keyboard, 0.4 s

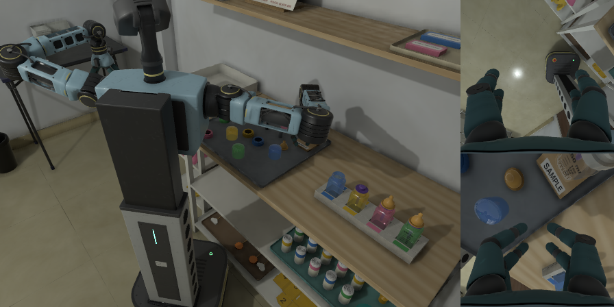R 301 782 1070, 1 100 -1, 100 -1 3, 29, tips 19 -22 131, 19 23 131, -19 22 131, -19 -23 131. L -525 603 1244, 0 100 0, 99 0 -17, 112, tips 19 66 131, 19 -66 131, -19 -66 131, -19 66 131. Base. Camera 893, 0 62 78, 100 0 0

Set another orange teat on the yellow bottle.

R> a37 f26 w63 e10 L> w1
